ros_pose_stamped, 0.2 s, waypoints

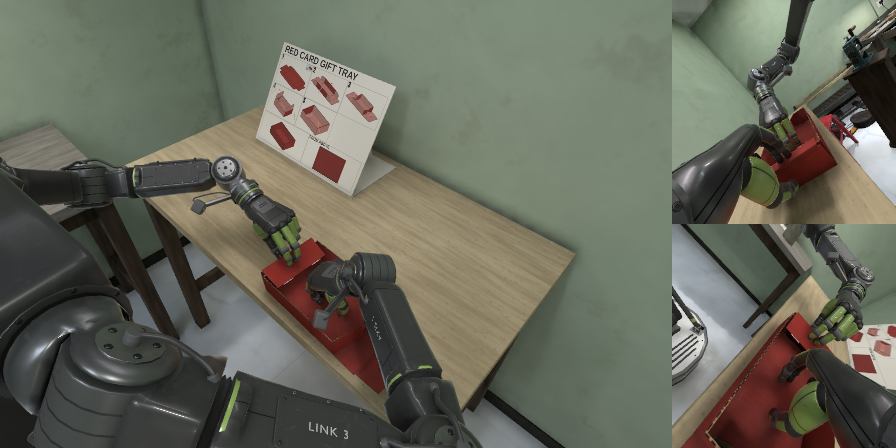R 416 -149 836, 14 -2 -99, 7 100 -1, 41, tips 15 19 124, 22 70 123, 6 81 125, -10 41 65, -21 40 58. L 433 -10 870, -2 -48 -88, 9 87 -48, 30, tips 15 -25 125, 24 -70 126, 6 -72 126, -10 -40 66, -22 -40 59. Base. Camera 36 -467 1538, 56 45 -69, 62 -78 0
right_pose: {position: {x: 0.4159, y: -0.1490, z: 0.8361}, orientation: {x: 0.035, y: 0.997, z: -0.006, w: 0.072}}
right_gripper: {position: 0.0413}
right_thumb: {thumb_x: 0.0146, thumb_y: 0.0194, thumb_z: 0.1238}
right_index: {index_x: 0.0223, index_y: 0.0705, index_z: 0.1233}
right_middle: {middle_x: 0.0060, middle_y: 0.0807, middle_z: 0.1249}
right_ring: {ring_x: -0.0097, ring_y: 0.0407, ring_z: 0.0647}
right_little: {little_x: -0.0210, little_y: 0.0398, little_z: 0.0580}
left_pose: {position: {x: 0.4330, y: -0.0096, z: 0.8703}, orientation: {x: -0.046, y: -0.968, z: 0.248, w: 0.001}}
left_gripper: {position: 0.0305}
left_thumb: {thumb_x: 0.0148, thumb_y: -0.0254, thumb_z: 0.1246}
left_index: {index_x: 0.0239, index_y: -0.0701, index_z: 0.1257}
left_middle: {middle_x: 0.0063, middle_y: -0.0716, middle_z: 0.1259}
left_ring: {ring_x: -0.0096, ring_y: -0.0402, ring_z: 0.0657}
left_little: {little_x: -0.0217, little_y: -0.0396, little_z: 0.0590}
base: {forward: 0.0000, left: 0.0000, turn_left: 0.000}

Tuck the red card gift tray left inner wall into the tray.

right_pose: {position: {x: 0.4143, y: -0.1516, z: 0.8247}, orientation: {x: 0.035, y: 0.997, z: -0.012, w: 0.068}}
right_gripper: {position: 0.0524}
right_thumb: {thumb_x: 0.0149, thumb_y: 0.0131, thumb_z: 0.1245}
right_index: {index_x: 0.0234, index_y: 0.0803, index_z: 0.1253}
right_middle: {middle_x: 0.0060, middle_y: 0.0802, middle_z: 0.1250}
right_ring: {ring_x: -0.0098, ring_y: 0.0407, ring_z: 0.0645}
right_little: {little_x: -0.0206, little_y: 0.0398, little_z: 0.0580}
left_pose: {position: {x: 0.4309, y: -0.0164, z: 0.8686}, orientation: {x: -0.045, y: -0.971, z: 0.235, w: 0.004}}
left_gripper: {position: 0.0259}
left_thumb: {thumb_x: 0.0148, thumb_y: -0.0250, thumb_z: 0.1247}
left_index: {index_x: 0.0238, index_y: -0.0669, index_z: 0.1257}
left_middle: {middle_x: 0.0055, middle_y: -0.0654, middle_z: 0.1250}
left_ring: {ring_x: -0.0097, ring_y: -0.0402, ring_z: 0.0662}
left_little: {little_x: -0.0216, little_y: -0.0396, little_z: 0.0591}
base: {forward: 0.0001, left: 0.0001, turn_left: 0.000}
